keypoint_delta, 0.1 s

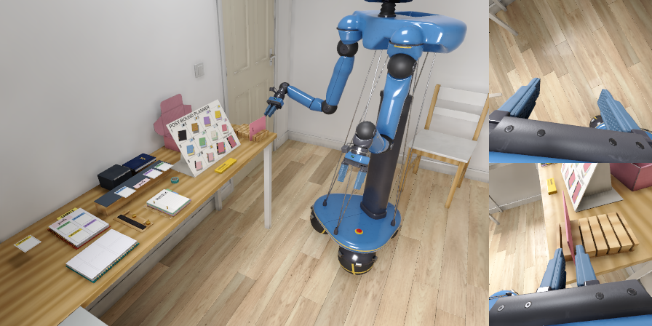R 118 799 1943, -53 53 -66, -78 0 63, 20. L 403 777 1124, -30 89 -35, -38 23 90, 94. Base. Camera 919, -2 51 86, 100 4 0

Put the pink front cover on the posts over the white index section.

R486514481501501501501501501 L500500500 B500500500
